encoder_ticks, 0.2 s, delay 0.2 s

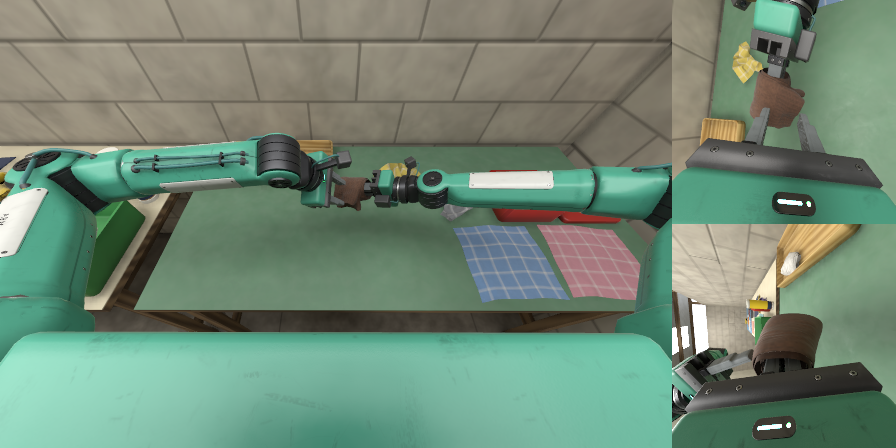R joints 87 49 -111 115 155 0 173, 566 -43 213, 34 88 -35, 18 -42 -89, 4. L joints 80 35 -84 124 59 -63 171, 521 -8 249, 38 -51 -77, -87 7 -48, 42. Torso joints 682. Base. Head 0 54. Camera 128 -1 662, 58 0 -81, 0 -100 0
3033,2605,788,3354,3814,2044,4021,4,2960,2452,1087,3459,2716,1336,3994,42,682,0,0,2048,2049,2666

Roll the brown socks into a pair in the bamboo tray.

3033,2605,788,3354,3813,2044,4021,0,2914,2452,1126,3482,2693,1300,3992,50,682,0,0,2048,2050,2666
